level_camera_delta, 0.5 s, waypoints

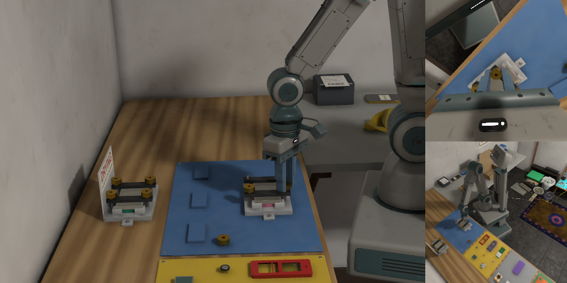R 133 623 1255, 0 100 0, -63 0 -78, 24. Camera 1484, -2 38 92, 100 5 0

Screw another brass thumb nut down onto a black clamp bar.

R500500500500634500491
